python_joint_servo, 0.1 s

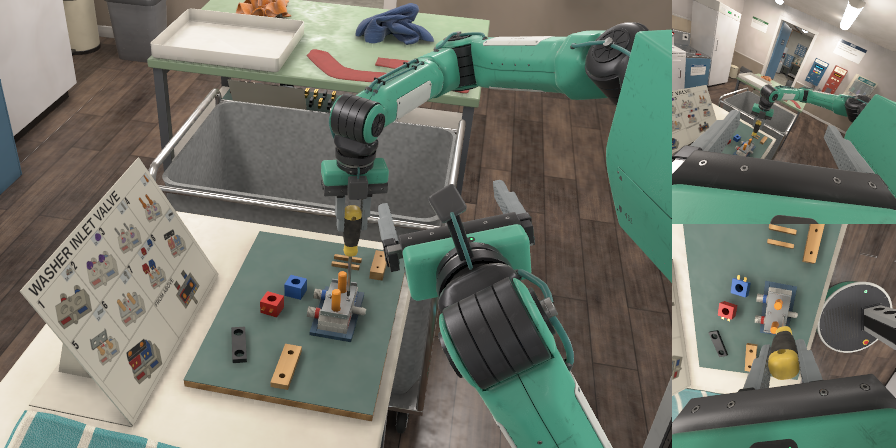R joints 41 65 -49 117 71 -94 -41, 482 -358 240, 0 1 -100, -100 7 0, 31. L joints 44 22 -6 109 -66 86 -19, 519 123 595, -14 -99 -7, -97 12 21, 110. Torso joints 860. Base. Camera 786 742 1028, -20 -80 -57, -98 22 4
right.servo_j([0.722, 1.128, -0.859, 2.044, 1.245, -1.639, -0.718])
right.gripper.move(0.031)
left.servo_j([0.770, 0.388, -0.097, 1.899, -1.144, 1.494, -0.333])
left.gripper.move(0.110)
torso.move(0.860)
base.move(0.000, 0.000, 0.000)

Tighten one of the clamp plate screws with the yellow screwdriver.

right.servo_j([0.753, 1.133, -0.897, 2.040, 1.255, -1.630, -1.209])
right.gripper.move(0.022)
